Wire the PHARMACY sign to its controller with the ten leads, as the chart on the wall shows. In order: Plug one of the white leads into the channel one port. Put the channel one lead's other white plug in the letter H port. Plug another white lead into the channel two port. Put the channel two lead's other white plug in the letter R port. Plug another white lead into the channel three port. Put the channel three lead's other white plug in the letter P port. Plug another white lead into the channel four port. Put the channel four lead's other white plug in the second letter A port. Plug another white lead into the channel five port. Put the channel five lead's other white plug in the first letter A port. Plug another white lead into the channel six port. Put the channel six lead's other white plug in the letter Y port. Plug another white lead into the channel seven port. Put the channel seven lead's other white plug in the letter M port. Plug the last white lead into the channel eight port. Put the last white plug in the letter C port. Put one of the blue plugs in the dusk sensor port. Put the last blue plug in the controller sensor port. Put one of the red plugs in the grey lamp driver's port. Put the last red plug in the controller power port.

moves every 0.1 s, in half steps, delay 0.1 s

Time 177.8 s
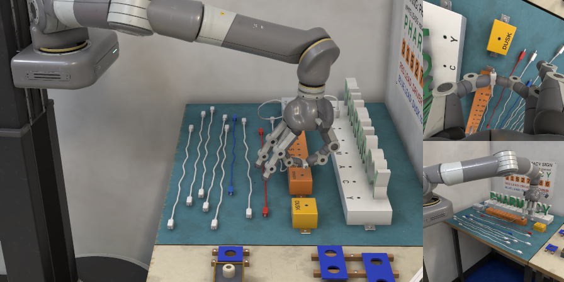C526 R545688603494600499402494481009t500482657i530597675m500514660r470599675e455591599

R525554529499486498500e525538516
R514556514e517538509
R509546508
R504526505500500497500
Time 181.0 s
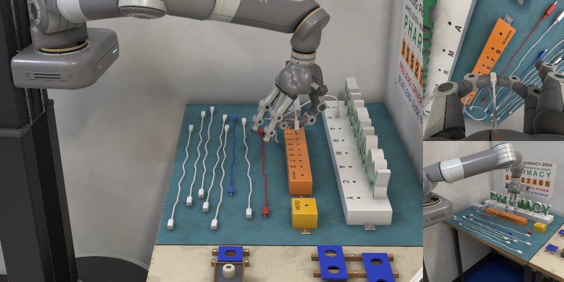C526 R544680643492599506409495460006t500483657i530595676m500513659r470595676e460584605

R474502597516496508500e513508510
R487504597515496506500e524516517
R500508594512494506500
R530518586511496504500
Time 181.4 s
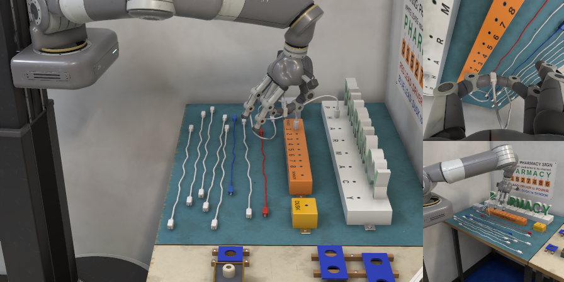C526 R539680664486598516410495456006t500483657i530595676m500513659r470595676e464586608

R553526573508498504500
R548540551
R533552532
R516552513e514544512
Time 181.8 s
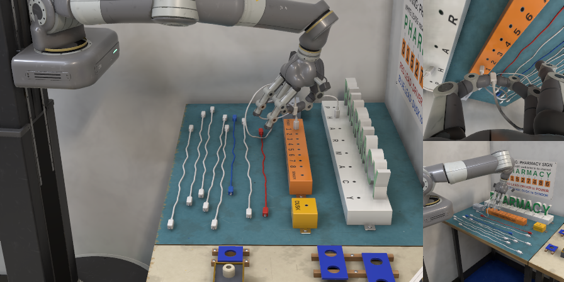C526 R549688679483596520411494454006t500483657i530595676m500513659r470595676e475593619

R506546501e506538501
R500526497e499518496
R499508498502500499500e496502495
Re498498497
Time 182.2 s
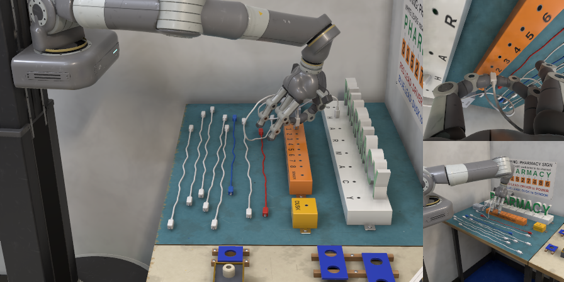C526 R550695680483596520411494454006t500483657i530595676m500513659r470595676e478601622

hold
hold
hold
hold
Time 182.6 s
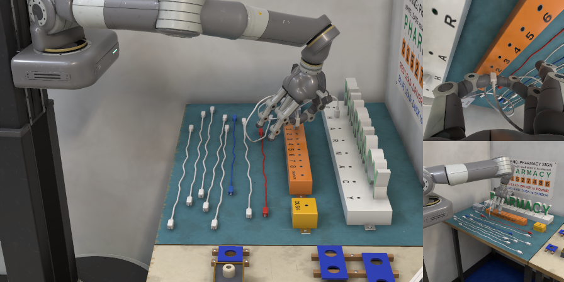C526 R550696680484596521411495454006t500483657i530595676m500513659r470595676e477600621

hold
R501504502491500495500
R502510503483500491500
R501514504484500492500
R500516503488500494500
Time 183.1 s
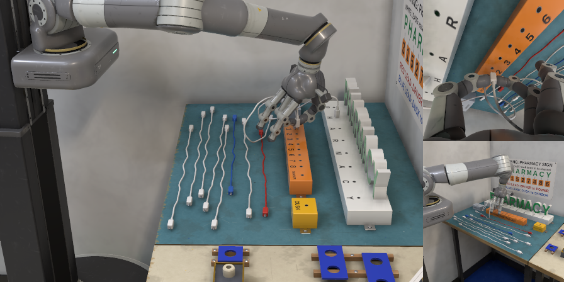C526 R550697680487598515411495454006t500483657i530595676m500513659r470595676e478598623

R501514502493500498500
R500512500
R499510498
hold
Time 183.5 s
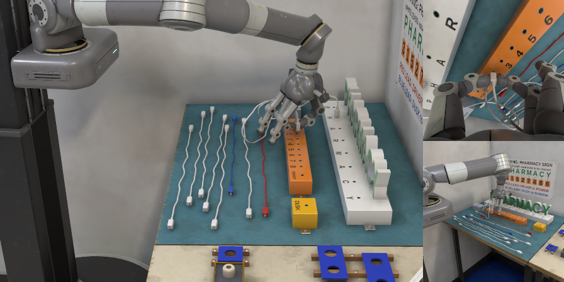C526 R550700680489599509411494455007t500483657i530595676m500513659r470595676e479597625

hold
R500502500
R500504500
R500510500
R500518500
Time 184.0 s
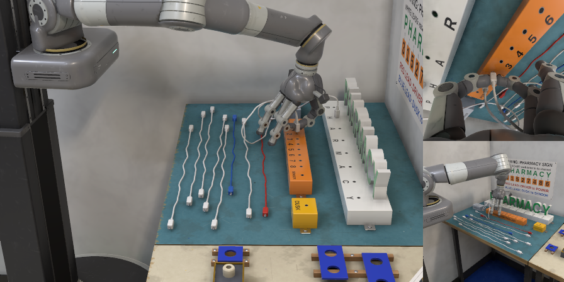C526 R550700680489599509411494455006t500483657i530595676m500513659r470595676e479598625

R500524500
R500524500
R500522500500500500500
R499512498
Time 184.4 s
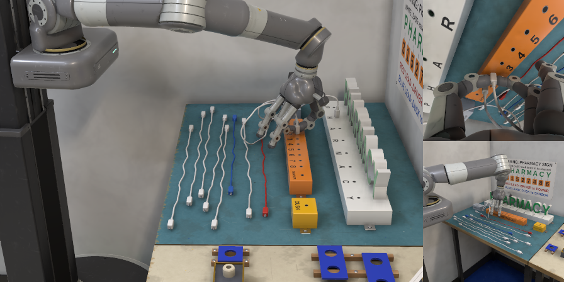C526 R550702680489599509411494455007t500484657i530595676m500514659r470595676e480599625

R499504498
R500496500
R500494500
Re498502497
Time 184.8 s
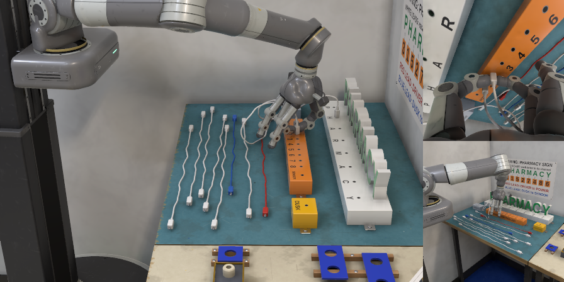C526 R550702680489599509411495455007t500484657i530595676m500513659r470595676e480598625

hold
hold
Rt500516490
Rt500511494i500508497m500482489r500507497
Rt500501498i500520489m500496496r500519489
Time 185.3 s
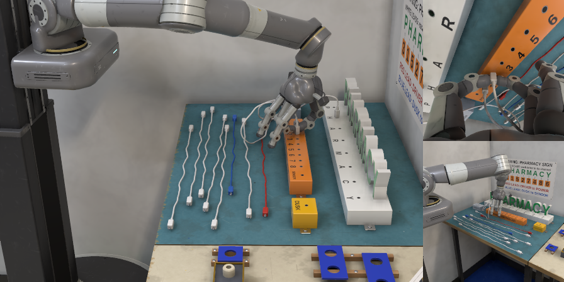C526 R550702680489599509411494455006t500483657i530595676m500513659r470595676e479599625

Rt500494501i500522487m500507500r500523486
Rt500493501i500517488m500508500r500520487
Rt500494501i500513490m500508501r500514490
R499500498t500497500m500504501
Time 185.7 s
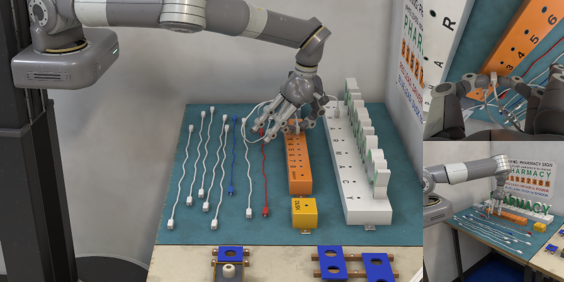C526 R550701680489599509411495455018t500478658i530618662m500519659r470621661e479598625

Rm500501501
Rm500499500
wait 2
R500474500
R500444500500500497500
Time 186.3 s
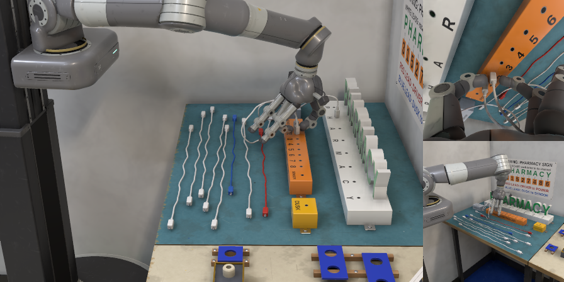C526 R550702680489599509411494455022t500476658i530624657m500521660r470624658e479598625

R504424499506502488500e474460470
R506418501513504477500
R509418498518506465500
R510418497522506457500
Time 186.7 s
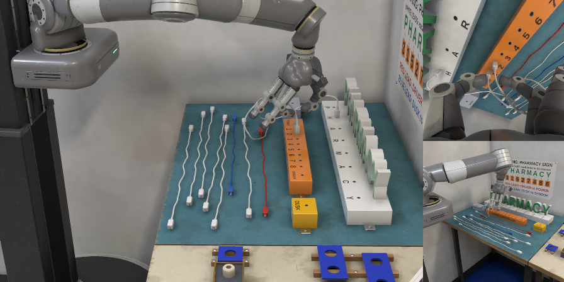C526 R551689680496599512410502456022t500476658i530624657m500521660r470624658e473590618

R512418499524506456500e417486420
R513420500524506453500e417498428
R515424509521510453500e426496441
R513430520519514457500e444484465
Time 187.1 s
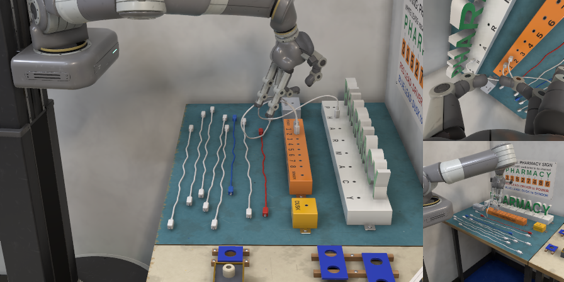C526 R555668680533590528416542464022t500476658i530625657m500521660r470624658e456584602

R513454539511518469500e481448505
R509480554502520480500e517428540
R508490562499522486500e534446550
R508494562497526487500e547478550
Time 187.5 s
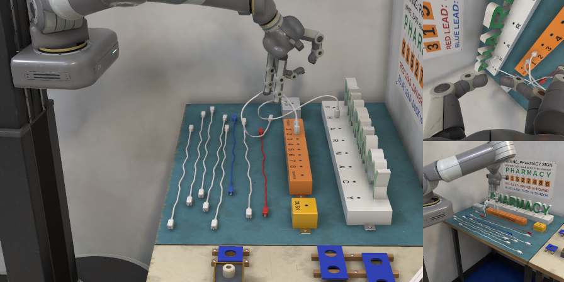C526 R558657688557577529426563478022t500476658i530625657m500521660r470624658e451574602

R511494565496528485500
R513496571494530487500
R512502577494532487500e575500586
R512510580494532487500e581510599
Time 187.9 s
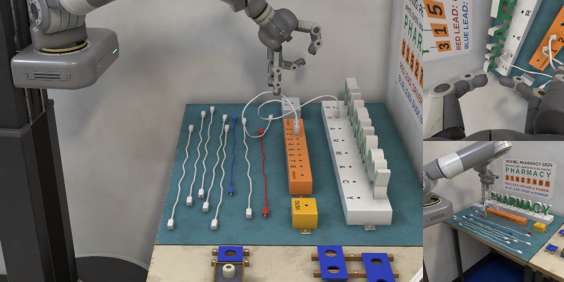C526 R560656702569571514429570492022t500476658i530625657m500521660r470624658e463571615

R512528570494530487500e577520605
R508560549495522491500e564540582
R504586525496512495500e548560548
R501592507e534564524
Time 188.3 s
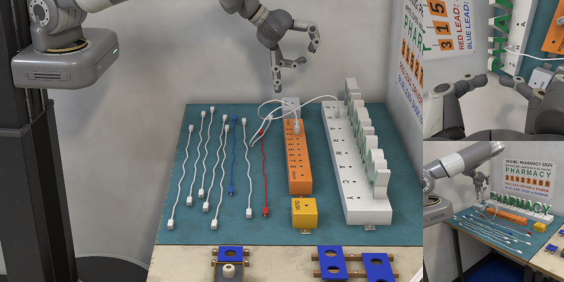C526 R563663717576565497435576503022t500476658i530625657m500521660r470624658e479576634

R500582500
R497564500
R497544500
R499522498
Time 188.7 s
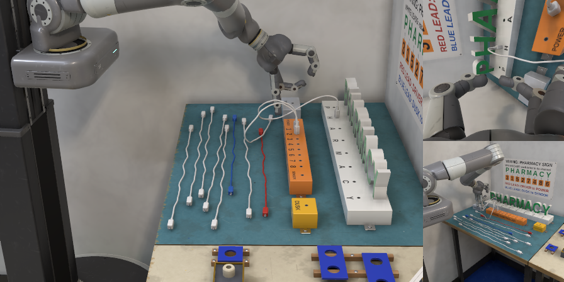C526 R563680718577564495436577504022t500476658i530625657m500521660r470624658e485588639

hold
hold
hold
R502514499
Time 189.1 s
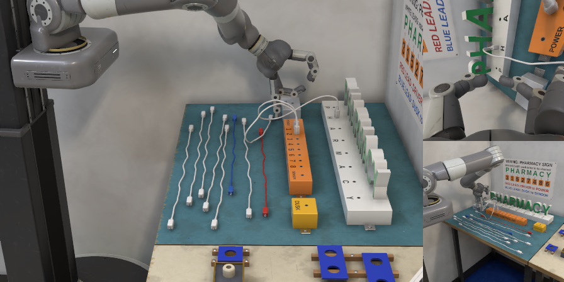C526 R563683718577564495436577504022t500476658i530625657m500521660r470624658e485589639

R500528497
R489528499
R478516502
R466508502e499508496
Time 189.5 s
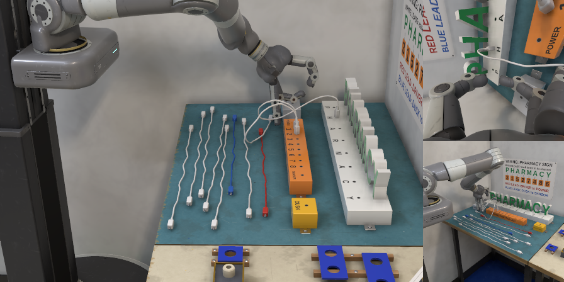C526 R562687717576564495436577504022t500476658i530625657m500521660r470624658e486592639

R460502501e498506494
R458498502
R461492503
R476462501
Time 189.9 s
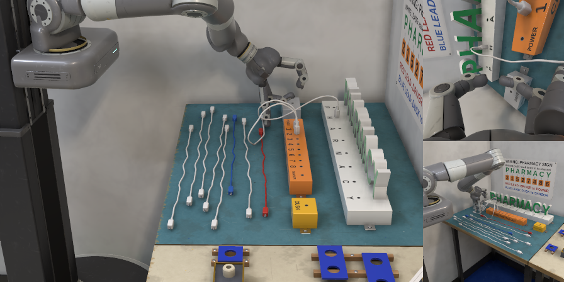C526 R554688718577564496436577504022t500476658i530625657m500521660r470623658e485593638

R494428499
R503406500e478434492
R503400500e473432488
R497408502502504509500e472430494
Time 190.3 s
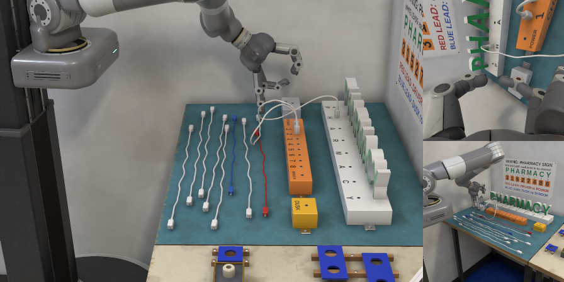C526 R551674718577564496436577504022t500476658i530625657m500521660r470623658e482582636

R488424507505510519500e475436504
R476468511509518531500e488458514
R465510517514522540500e503486520
R462530520515524544500e512504521
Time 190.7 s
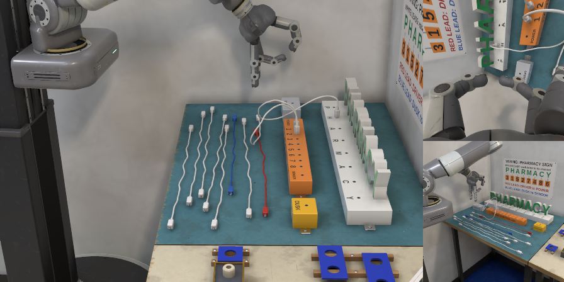C526 R548660719567574493427567512021t500476658i530625657m500521660r470623658e477570636

R461536518514524547500e515514519
R458538518514524547500e516520518
R458538518514524547500e518528514
R461544518514524547500e520540510
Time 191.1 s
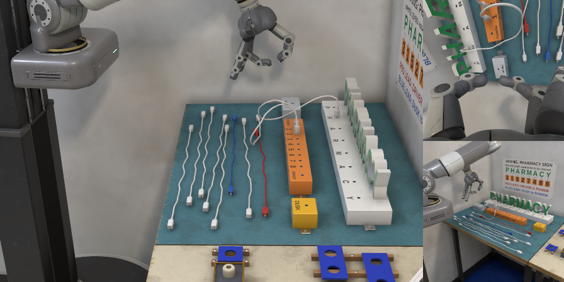C526 R538668723536593493413537533021t500476658i530625657m500521660r470623658e480572640

R465552517515524544500e522550508
R476564511510518533500e521554507
R487572506506510521500e518556504
R494574502504506512500e515554503
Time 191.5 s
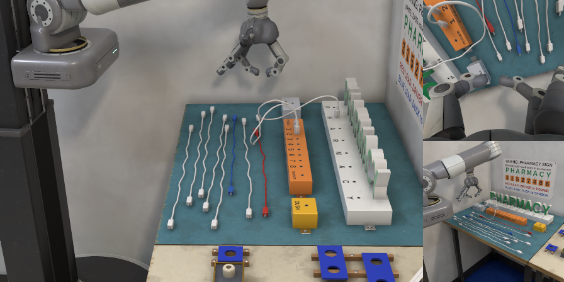C526 R530679727506600499413505549021t500476658i530625657m500521660r470623658e485581642

R499574498502504506500e514552504
R500572500502502506500e510552500
R500570500502502506500e508550501
R500562500502502503500e507544502
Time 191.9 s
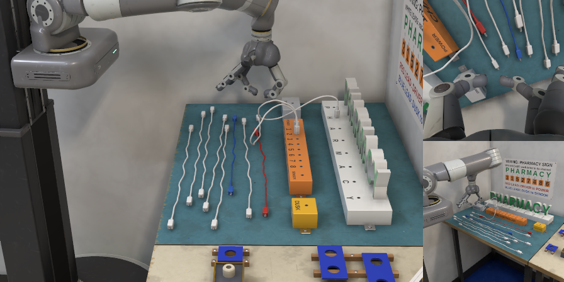C526 R529694727499600501415498552021t500476658i530625657m500521660r470623658e488593643

R500550500501502502500e504534502
R499528498501502502500
hold
hold
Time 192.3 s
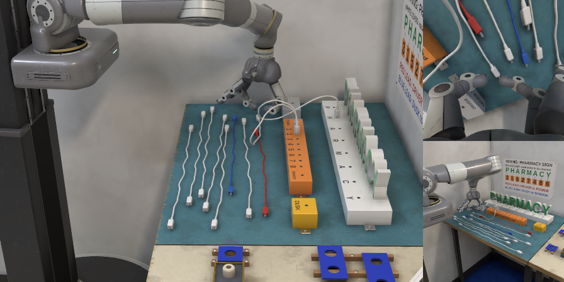C526 R529706727495600503416495553021t500476658i530625657m500521660r470623658e489601644

hold
R497504502499488498500
R494508502500474497500
R492512503499464496500
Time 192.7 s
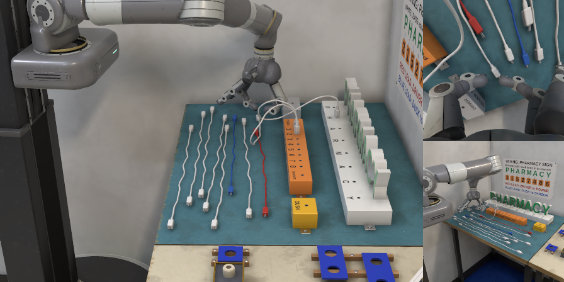C526 R529707727496600502414495550021t500476658i530625657m500521660r470623658e489601644

R491514502498458494500e500522497
R491514502498464497500
R496516501499476498500
R498520501500488497500
